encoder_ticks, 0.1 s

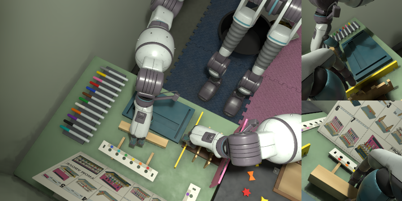R joints 34 22 -23 103 18 -73 15, 707 -154 59, 2 0 -100, 98 21 2, 24, tips 22 36 153, 29 80 154, 5 80 154. L joints 49 26 -35 100 63 -87 -41, 633 57 125, -1 8 -100, -11 99 8, 33, tips 22 -31 153, 30 -85 155, 6 -85 154. Torso joints 525. Camera 927 46 1147, -30 -22 -93, -57 82 -1
2437,2302,1787,3218,2258,1218,2220,24,22,36,153,29,80,154,5,80,154,2604,2342,1650,3187,2764,1055,1576,33,22,-31,153,30,-85,155,6,-85,154,525

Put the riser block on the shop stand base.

2407,2338,1794,3269,2291,1223,2191,9,25,61,144,29,62,148,6,72,151,2604,2342,1650,3188,2764,1055,1576,34,22,-31,153,30,-85,154,6,-85,155,525
